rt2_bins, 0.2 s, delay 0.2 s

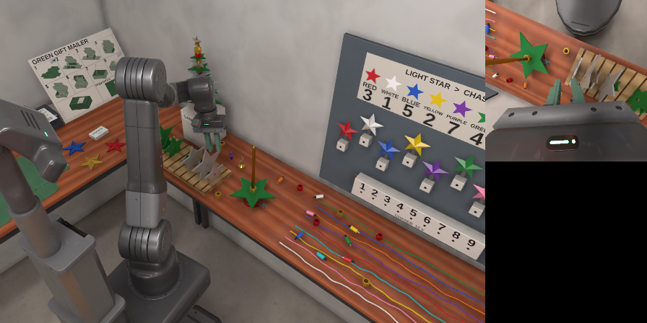R 497 79 179, -8 -21 -97, -32 93 -17, 20. Base. Camera -365 -581 1112, 62 39 -68, 53 -85 0

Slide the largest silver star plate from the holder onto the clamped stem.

0 129 137 122 141 122 99 209 128 128 128
